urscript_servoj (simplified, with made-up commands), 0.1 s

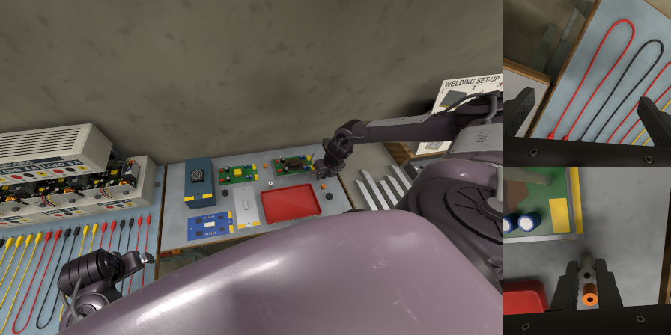R joints 77 74 -123 88 -44 -2 -63, 361 -472 29, 0 0 -100, -23 -97 0, 17. L joints -40 11 2 137 12 -92 5, 278 289 132, 10 15 -98, -18 97 13, 110. Torso joints 871. Base. Camera 116 -29 748, 49 -21 -85, -39 -92 0
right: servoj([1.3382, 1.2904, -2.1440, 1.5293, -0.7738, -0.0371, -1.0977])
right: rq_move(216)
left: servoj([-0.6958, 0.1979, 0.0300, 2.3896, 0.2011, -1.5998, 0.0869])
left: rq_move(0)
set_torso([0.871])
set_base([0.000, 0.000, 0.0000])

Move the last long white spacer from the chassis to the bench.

right: servoj([1.3381, 1.2901, -2.1440, 1.5270, -0.7745, -0.0343, -1.0990])
right: rq_move(147)
set_base([0.000, 0.000, 0.0003])
